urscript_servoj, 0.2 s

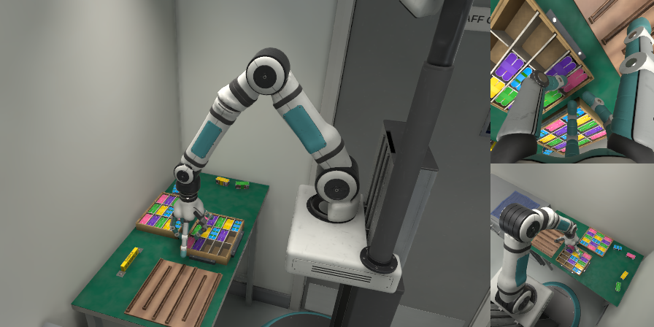R joints 0 32 120 3 28 4, 509 6 57, 0 3 -100, 99 -12 0, 38, tips 0 -27 147, 106 -34 135, 15 22 147, -16 23 146, -105 -34 137. Torso joints 684. Base. Camera 144 918 917, 17 -84 -51, -97 -22 4
servoj([0.0044, 0.5498, 2.0912, 0.0569, 0.4951, 0.0701])
rq_move(193)
set_thumb([0.000, -0.027, 0.147])
set_index([0.106, -0.034, 0.135])
set_middle([0.015, 0.022, 0.147])
set_ring([-0.016, 0.023, 0.146])
set_little([-0.105, -0.034, 0.137])
set_torso([0.684])
set_base([0.000, 0.000, 0.0000])

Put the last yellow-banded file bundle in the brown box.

servoj([0.0590, 0.5292, 2.1009, 0.0459, 0.4982, 0.1352])
rq_move(197)
set_index([0.111, -0.036, 0.130])
set_middle([0.015, 0.021, 0.146])
set_ring([-0.016, 0.021, 0.146])
set_little([-0.111, -0.036, 0.131])
set_base([0.000, 0.000, -0.0001])
